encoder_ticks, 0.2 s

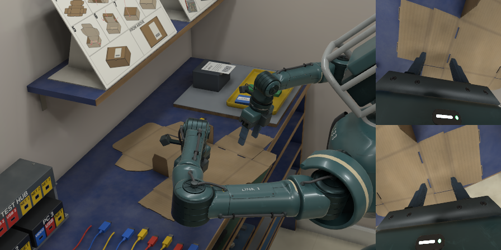R joints 88 33 -82 107 78 -89 77, 475 -87 876, 25 8 -97, -5 -99 -9, 60. L joints 102 54 -99 111 88 -77 61, 475 213 878, 24 -8 -97, 4 -99 9, 59. Torso joints 272. Base. Camera -375 1181 1851, 56 -64 -52, -77 -64 -4
3045,2428,1119,3266,2931,1039,2920,60,3210,2665,924,3316,3048,1173,2740,59,272,0,0,2048

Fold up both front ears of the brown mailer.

3037,2471,1124,3375,2946,1005,2996,62,3216,2733,925,3421,3041,1140,2787,61,272,0,0,2048
